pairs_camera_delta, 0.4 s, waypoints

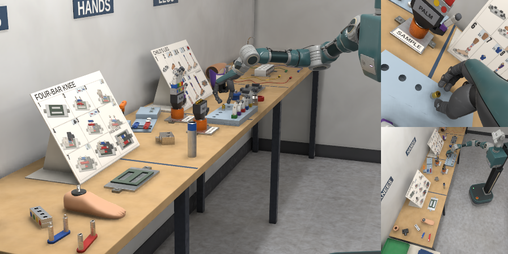R 143 -114 2544, 1 97 26, -93 -9 36, 23, tips 15 28 124, 23 66 125, 6 65 125, -10 41 66, -21 39 59. Base. Camera 1408, 0 -96 -26

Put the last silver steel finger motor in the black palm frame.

position x=+0 y=+16 z=+4 rotation rx=-0.4 ry=+0.0 rz=+0.1 grip=-14 thumb thumb_x=+0 thumb_y=+8 thumb_z=+0 index index_x=+0 index_y=-8 index_z=+0 middle middle_x=+0 middle_y=-7 middle_z=+0 ring ring_x=+0 ring_y=+0 ring_z=-1 little little_x=+0 little_y=+0 little_z=-1 | base forward=+0 left=+0 turn_left=+0.0
